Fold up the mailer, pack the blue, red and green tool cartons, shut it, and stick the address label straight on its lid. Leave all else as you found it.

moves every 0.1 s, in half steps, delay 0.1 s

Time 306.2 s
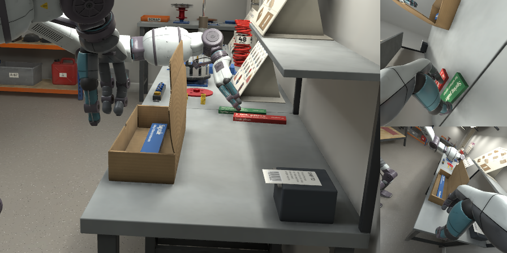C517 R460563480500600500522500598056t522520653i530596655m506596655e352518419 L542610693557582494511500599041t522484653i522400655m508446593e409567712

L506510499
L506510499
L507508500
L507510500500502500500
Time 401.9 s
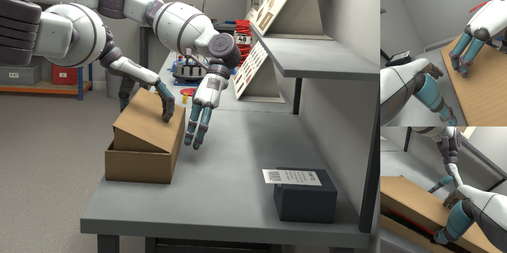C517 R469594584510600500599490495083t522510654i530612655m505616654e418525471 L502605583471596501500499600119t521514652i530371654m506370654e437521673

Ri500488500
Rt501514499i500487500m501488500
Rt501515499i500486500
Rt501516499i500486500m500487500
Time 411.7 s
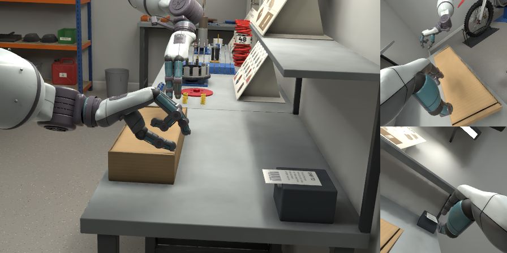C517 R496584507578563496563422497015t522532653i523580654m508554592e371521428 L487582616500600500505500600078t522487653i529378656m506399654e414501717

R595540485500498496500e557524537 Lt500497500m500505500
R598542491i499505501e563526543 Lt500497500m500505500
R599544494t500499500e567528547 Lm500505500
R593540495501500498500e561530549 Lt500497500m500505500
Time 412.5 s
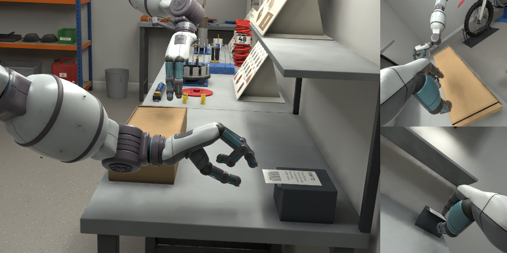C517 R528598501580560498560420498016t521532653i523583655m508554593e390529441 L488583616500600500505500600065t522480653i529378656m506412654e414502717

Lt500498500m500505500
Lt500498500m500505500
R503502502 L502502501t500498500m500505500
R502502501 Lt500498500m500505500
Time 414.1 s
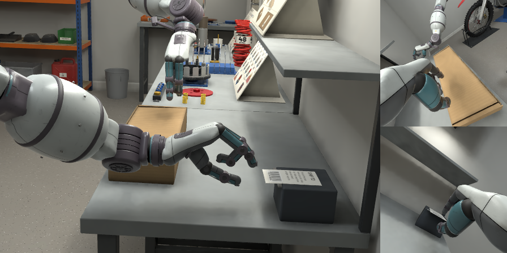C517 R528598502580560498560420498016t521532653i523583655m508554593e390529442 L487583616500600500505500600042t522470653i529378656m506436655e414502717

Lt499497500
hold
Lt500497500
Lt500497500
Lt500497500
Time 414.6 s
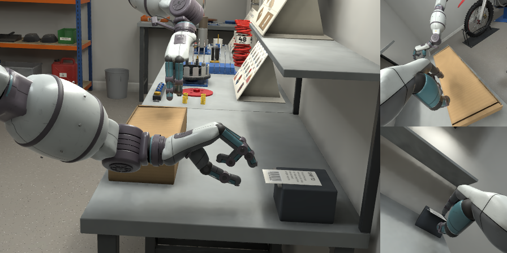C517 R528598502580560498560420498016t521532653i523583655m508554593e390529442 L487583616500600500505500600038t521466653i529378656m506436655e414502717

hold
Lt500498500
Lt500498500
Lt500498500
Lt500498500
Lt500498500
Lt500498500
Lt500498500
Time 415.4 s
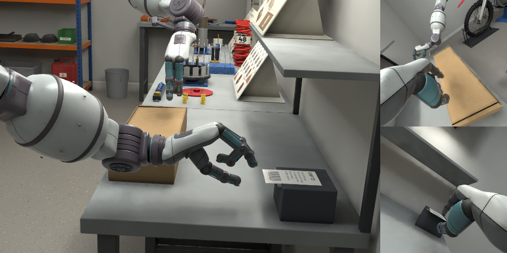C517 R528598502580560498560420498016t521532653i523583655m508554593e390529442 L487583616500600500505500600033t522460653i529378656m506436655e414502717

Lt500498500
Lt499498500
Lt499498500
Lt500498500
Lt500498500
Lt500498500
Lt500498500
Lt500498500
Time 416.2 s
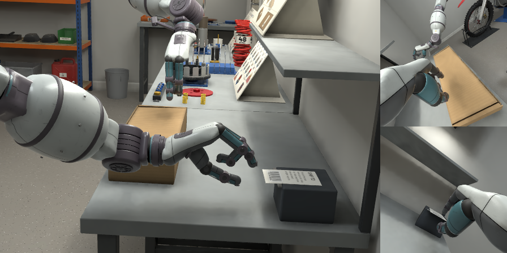C517 R528598502580560498560420498016t521532653i523583655m508554593e390529442 L487583616500600500505500600028t521456653i529378656m506436655e414502717

Lt500498500
Lt500498500
Lt500498500
Lt500498500
Lt500498500
R504502500 Lt500498500
R518506497 Lt500498500
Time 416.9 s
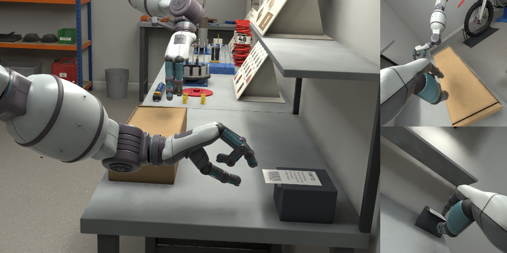C517 R528598502580560498560420498016t521532653i523583655m508554593e390529442 L487583616500600500505500600024t522452653i529378656m506436655e414502717

R534510495 Lt499498500
R538510496 Lt499498500
R536508499 Lt500500499i500496499m500501499
R530502498e520502517 Lt502489495i500504501m500505497
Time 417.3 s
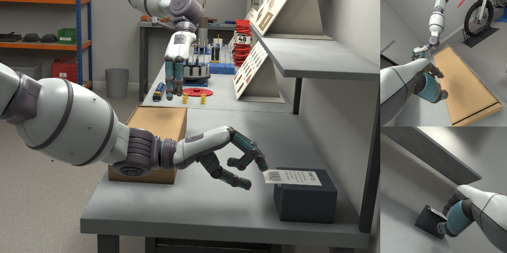C517 R535600501580560498560420498016t521532653i523583655m508554593e393531445 L488583616500600500505500600022t521450653i529378656m506436655e414502717

R524498499e518500516 Lt500499500i500497499m499500500
R523498498e515502514 L500500500t499503502i500499499
R520500498e514500511 Lt499504502i501499498m500498501
R514500500 Lt500500501i500502499
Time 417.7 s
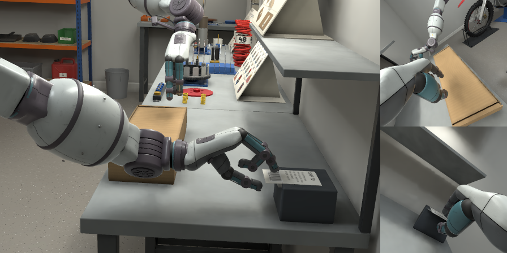C517 R540600501580560498560420498016t521532653i523583655m508554593e397532448 L487583616500600500505500600022t521449653i529377655m505436654e414501717

Lt500499500i500504500
Li500505500
Rt500503500i500498500 Li500505500
Rt500506500i501494500 Li500504500
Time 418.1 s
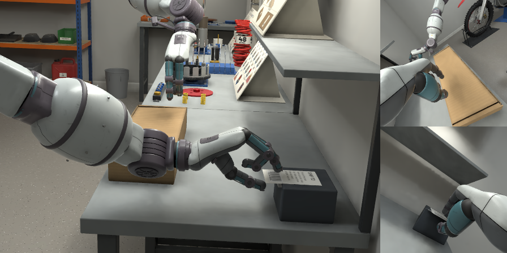C517 R541600501580560498560420498016t521532653i523583655m508554593e398531449 L488583616500600500505500600019t522448653i530383655m506435654e414502717

Rt500506500 Li500505500
Rt500505500i501494500 Li500505500
Rt500505500i500495500 Li500505500
Rt500505500i500495500 Li500505500
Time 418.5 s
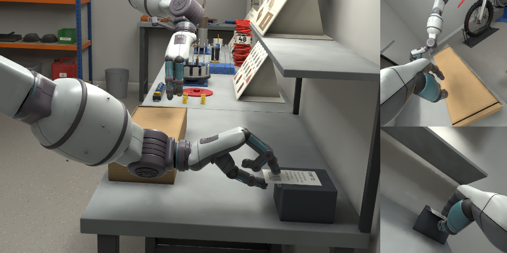C517 R541600501580560498560420498006t522539653i524576655m508554593e398531449 L488583616500600500505500600016t522448653i530389655m506435654e414502717

Rt500505500i501494500 Li500505500
Rt500505500i501494500 Li500505500
Rt500505500i501494500 Li500505500
Rt500505500i500499500 Li500505500
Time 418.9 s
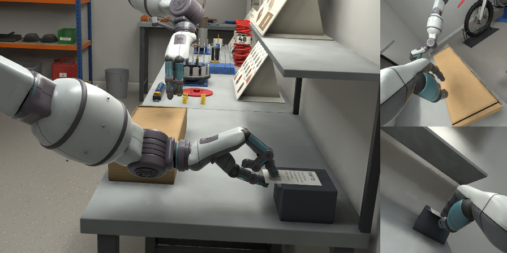C517 R541600501580560498560420498000t522544654i525570656m508554593e398531449 L487583616500600500505500600013t522448653i529395655m506435654e414502717

Rt500507499 Li500505500
Rt500505498i501494498m500500499 Li500505500
Rt500506498i501489497m500500496 Li500505500
Ri502488497 Li500505500
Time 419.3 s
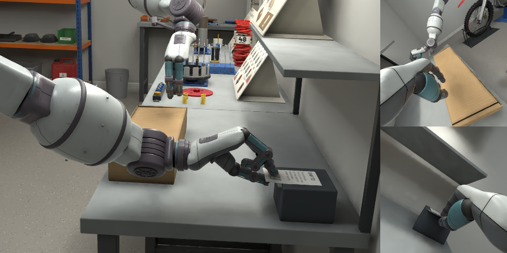C517 R541600501580560498560420498000t522547653i524570656m508554593e398531449 L487583616500600500505500600009t522448653i529402655m506435654e414502717

Ri502490497m500500496 Li500505500
Rt501506498m501500496 Li500505500
Rm501500496 Li500505500
Rm500500496 Li500505500
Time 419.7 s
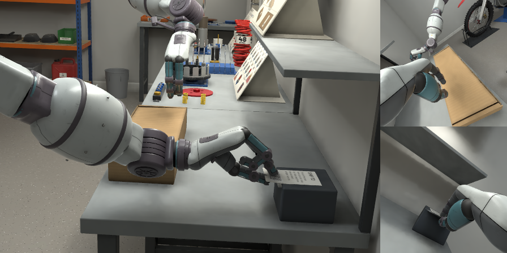C517 R541600501580560497560420498000t522547653i525569656m509554587e398531449 L487583616500600500505500600006t522448653i529408655m506435654e414502717

Rt500506498m500500496 Li500505500
Rm500500496 Li500505500
Rm500500496 Li500505500
R499504502 Li500505500
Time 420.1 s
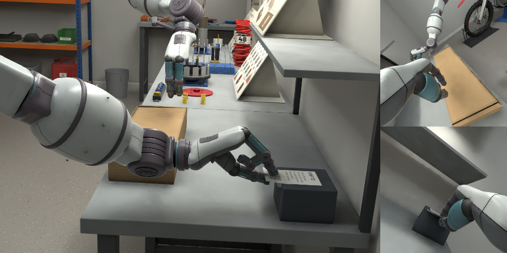C517 R541600501580560497560420498000t522548653i525569656m509555582e398531449 L487583616500600500505500600003t521448653i529414655m506435654e414502717

R496492502m500501498 Li501505500
R493478503499500502500 Li501505500
R489466502 Li500505500
R483460504 Li500505500
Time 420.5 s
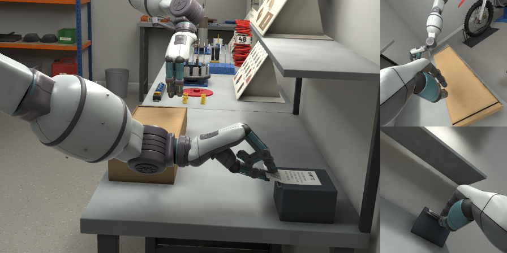C517 R541597501580560497560420498000t522549652i525566655m509555579e397530448 L488583616500600500505500600000t521448653i530421655m506435654e414502717

R478456500e484472480 Li500505500
R473458502 Li500505500
R470458502 Li500506500
R466460502 Li500506500
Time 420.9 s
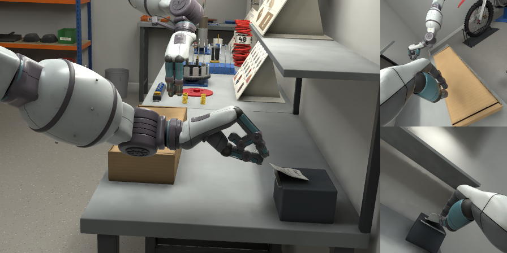C517 R536588501580560497560420498000t522549652i525565655m509556579e394525444 L487583616500600500505500600000t521448653i530427655m506435654e414501717

R456460503e468478472 Li500506500
R444462502499500497500e463478469 Lt500499500i500505500
R431462504499500494500e455484467 Lt502484495i499510496m500505498
R423468505499500494500e449488465 Lt503477491i499514493m500507496
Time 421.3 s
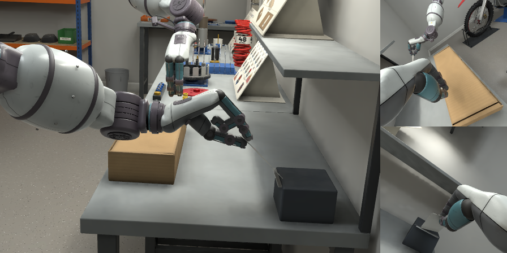C517 R526580502581559497559419498000t521549652i525565655m509556579e387521437 L488583616500600500505500600000t521449653i530433655m506436654e414501717

R421468512502500494500e451490469 Li499513494
R423476524502500494500e462498478 Lt503482492i500512495
R432484544499500494500e480504490 Lt502486494i500510496m501504499
R439492563t502504499m500500499e498504499 Lt501493497i500506498m501502500
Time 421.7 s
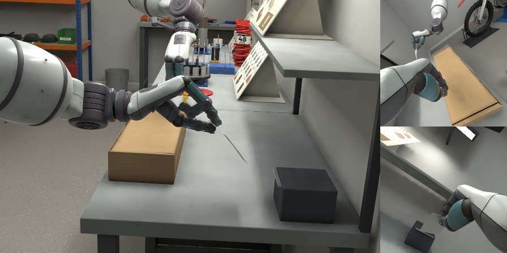C517 R509573505583556497556417498000t521549652i525565655m509556579e377519431 L487583616500600500505500600000t521445652i530433654m505438653e414502717

R441502581499500497500e519512512 Lt500500499i500501500m500500501
R444506592e530518519 Lt500502499i500499500m500499500
R446506596499500497500e539524527
R447508599499500497500e547528535
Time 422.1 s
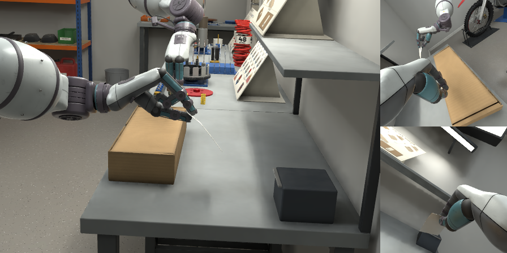C517 R497573522584554496554416498000t522549652i526565655m509555578e379521432 L488583616500600500505500600000t521448652i531432655m506437654e414502717

R448506597499502497500e551530539 Lt500499500i500501500
R446508596499502497500e553532543
R446506596e554534549
R445508598499500497500e557538555 Lt500498500
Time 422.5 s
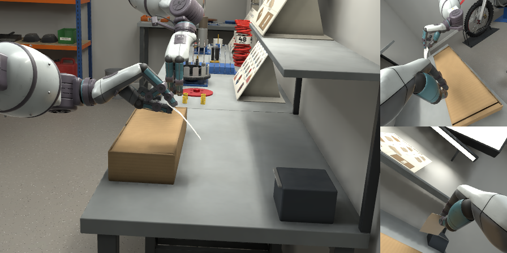C517 R484574544585552496552415498000t522549652i526565655m509555578e391529442 L488583616500600500505500600000t521448652i531432655m506437654e414502717

R448504597500500496500e558540561
R449508598502502497500e562546570 Li500501499
R460506600508506498500e564554586
R468508606515510498500e564566600
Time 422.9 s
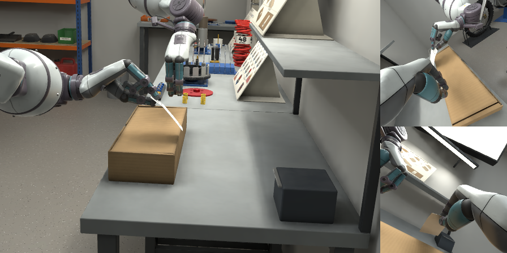C517 R474575561586550496550414496000t522549652i526565655m509555578e401535452 L487583616500600500505500600000t521447652i531432654m506436654e414502717

R477506606520512498500e550590612 Lt500498500i499502500
R482508602520514498500e524616603
R491504563514510500500e504586569
R495502523
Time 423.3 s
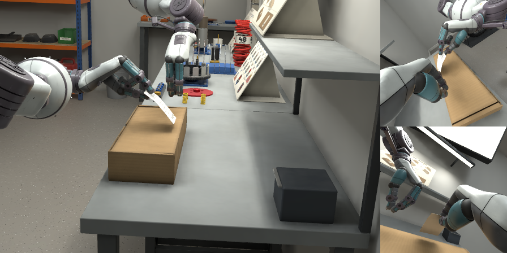C517 R469576584586551495549415479000t522549653i526565655m509555578e410557477 L488583617500600500505500600000t521447653i530432655m506436654e414502717

hold
hold
hold
hold
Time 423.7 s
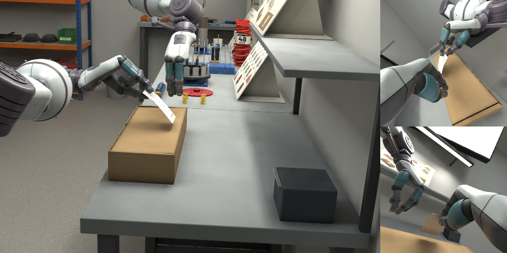C517 R469576583586551495549415479000t522549652i526565655m509555578e410558477 L487583616500600500505500600000t521447653i530432655m506436654e414501717

R502498501
hold
Li500503499
hold
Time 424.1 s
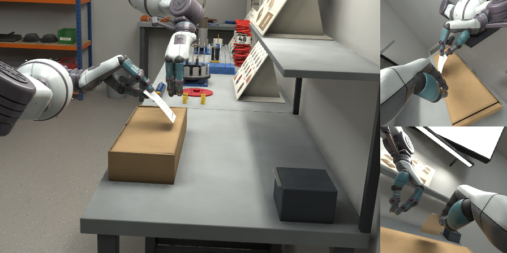C517 R469576584586551495549415479000t522549653i526565655m509555578e410558477 L487583616500600500505500600000t521447653i530432655m506436654e414501717

hold
R498504496503500499500e490512494
R497510493504498498500e481522488
R495516492506498499500e475528487
R495518492e474528488
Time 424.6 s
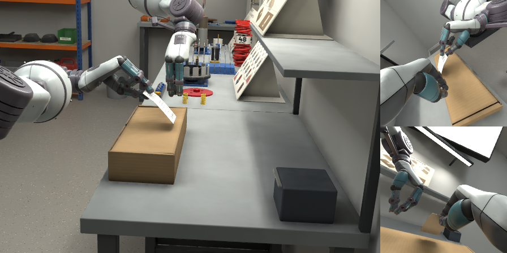C517 R469577583586550496548415478000t522549652i526565655m509555578e408560476 L488583616500600500505500600000t521447653i530432655m506436654e414502717

R496518495503498499500e475528491
R498522499t503505499e475530494
R498526499e473536497
R497530498
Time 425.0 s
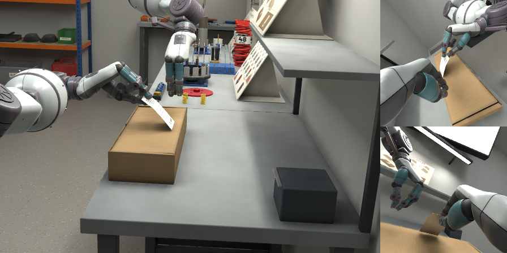C517 R468581582586550498548416477000t522549653i526565655m509555578e402568474 L487583616500600500505500600000t521447653i530432655m506436654e414501717

R493536500
R493532500
R490528501
R490524501
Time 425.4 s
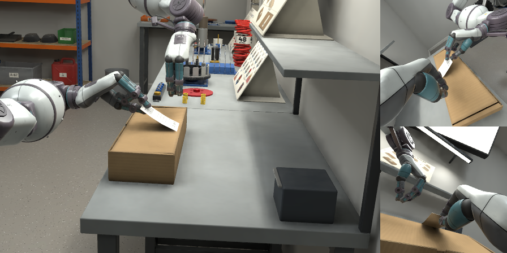C517 R467587582587550498548416476000t522549653i526565655m509555578e399571474 L488583616500600500505500600000t521447653i530432655m506436654e414502717

R488524500e496508502 Lt500498499
R490524501e496506502
R494514501
hold
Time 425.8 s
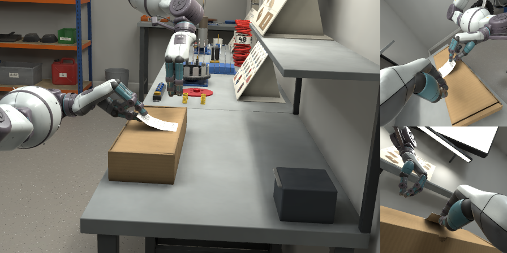C517 R465592582587550498548416476000t522549653i526565655m509555578e398573474 L487583616500600500505500600000t521447652i530432655m506436654e414502717

hold
hold
hold
hold
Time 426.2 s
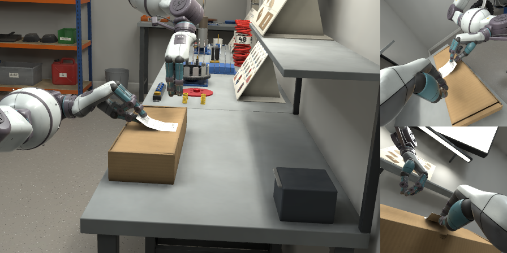C517 R465593582587550498548416476000t522549653i526565655m509555578e398574475 L488583616500600500505500600000t521447652i530432655m506436654e414502717

R498500499
Lt500497500
hold
hold
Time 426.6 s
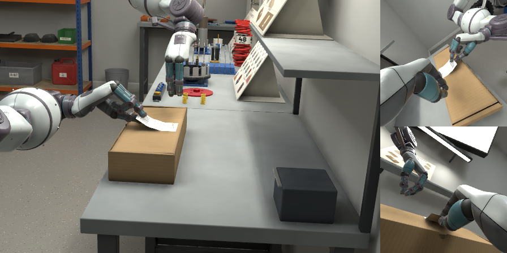C517 R465593582587550499548416476000t523549653i526565655m509555578e398574474 L488583616500600500505500600000t521447653i530432655m506436654e414502717

Lt500498499i500502499
hold
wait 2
L498510454m500501500
L497518408e541504448
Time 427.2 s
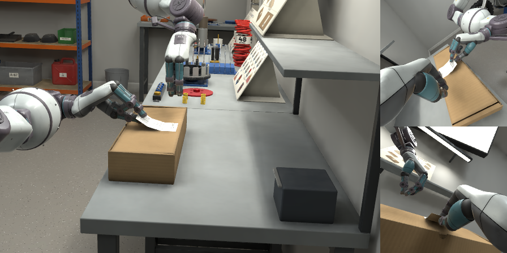C517 R465593582587550498548416477000t523549653i526565655m509555578e398574474 L488583616500600500505500600000t521447653i530432655m506436654e416502716

L495524381e552504429
L499524383e549504427
L494524390498500499500e543504428
L494524401e539506432
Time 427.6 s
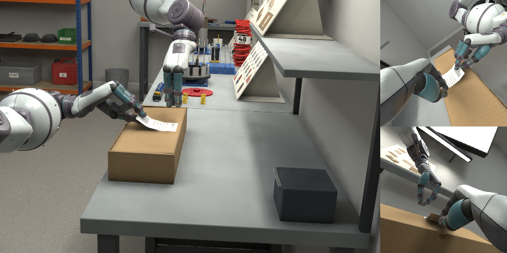C517 R464593582587550499548416476000t523549653i526565655m509555578e398574475 L487587595499600501505499600000t521447653i530432655m506436654e424503704

L494536435e523514456
L495542471t501498499e511520479
L499524494
hold
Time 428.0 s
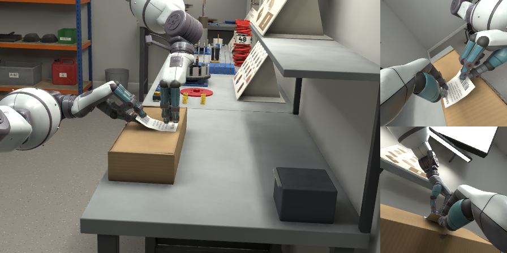C517 R465593582587550498548416476000t523549653i526565655m509555578e397573475 L486594581500600500505500600000t521447653i530432655m506436654e430505694

hold
hold
hold
hold
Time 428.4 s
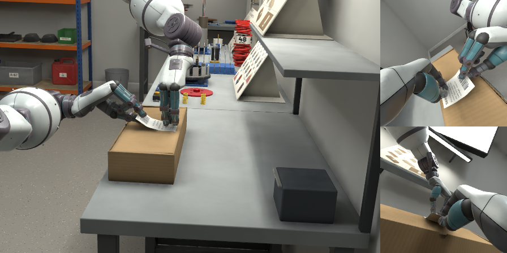C517 R464593582587550498548416476000t523549653i526565655m509555578e397573475 L486595581500600500505500600000t521447652i530432655m506436654e429505694

hold
hold
hold
hold
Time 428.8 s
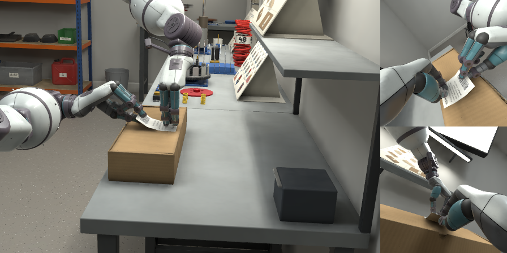C517 R464593582587550499548416476000t523549653i526565655m509555578e397573475 L486595581500600500505500600000t521447652i530432655m506436654e429506694

L498504499
L500508500
L500512500
L500512500
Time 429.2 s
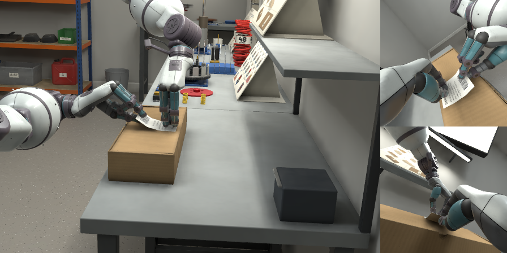C517 R464593582587550499548416476000t523549653i526565655m509555578e397573475 L486596581500600500505500600000t521447652i530432655m506436654e430506694

L500500500t501492498i499506498m500502499
Lt503478492i499515494m501507496
Lt505466484i499523489m501511494
Lt505466483i499524489m501511494
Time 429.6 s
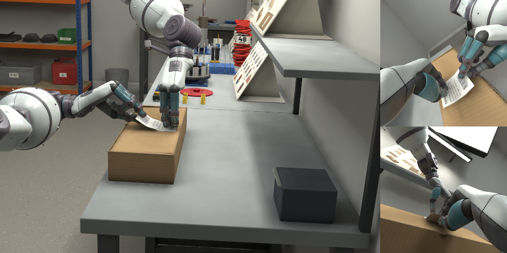C517 R464593582587550499548416476000t523549653i526565655m509555578e397573475 L486596581500600500505500600000t521445652i530433654m506437654e429506694

Lt505469484i499523489
Lt505472486i500521490m501509495
Lt505473487i498520491m501508496
Lt504474487i497519491
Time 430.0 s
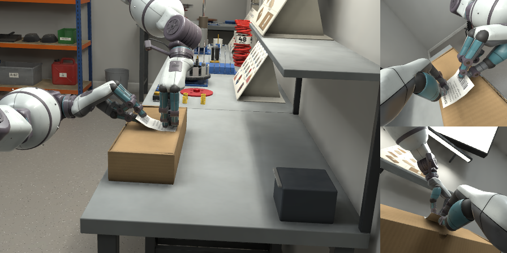C517 R464593582587550499548416476000t523549653i526565655m509555578e397573475 L486596581500600500505500600000t521443652i532434654m506438653e429507694

Lt503479490i500516493m500506497
Lt502487494i501511496m499503498
L500502500t501493496i498506498m499501499
L500508500t500499498i499502499m499499500
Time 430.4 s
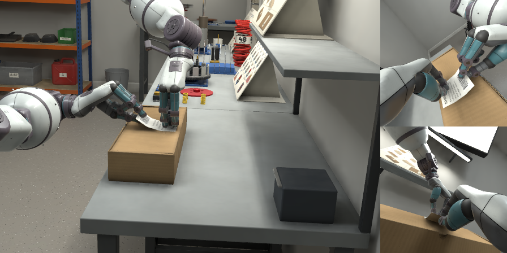C517 R464593582587550499548416476000t523549653i526565655m509555578e397573475 L486596581500600500505500600000t521443651i532433654m506438653e429507694

L500514500t499504500i500499500m500498501
L500516500m500498501
Rt500505498i500496498 L500518500t501490496i499506498m500502499
Lt503475490i499515494m501506497
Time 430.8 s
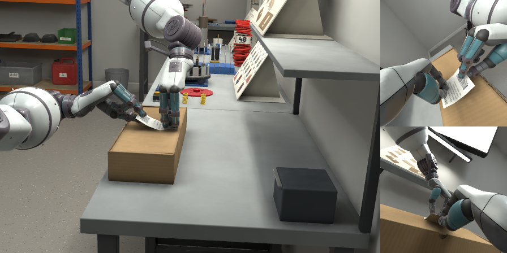C517 R464593582587550498548416476000t523549653i526565655m509555578e397573475 L486596581500600499505501600000t520447651i531434654m505438653e429507694

L501518503t505467484i498521490m501509495
Lt505468484m501509495
hold
Li502521490
